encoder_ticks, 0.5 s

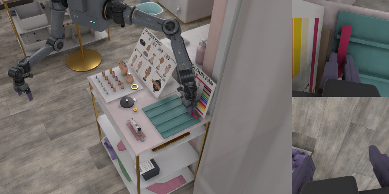R joints 16 1 4 76 -11 -92 8, 526 -261 697, 0 0 -100, 0 -100 0, 94. L joints 78 96 -115 61 -56 10 120, 173 819 808, -5 13 -99, 86 -50 -11, 13. Torso joints 476. Base. Camera 1297 1164 2097, -60 -36 -71, -51 86 0
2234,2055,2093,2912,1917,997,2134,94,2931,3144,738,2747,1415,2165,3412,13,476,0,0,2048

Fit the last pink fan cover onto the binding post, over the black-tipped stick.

2234,2055,2093,2912,1917,997,2134,94,2950,3155,795,2810,1352,2104,3438,0,476,0,0,2048
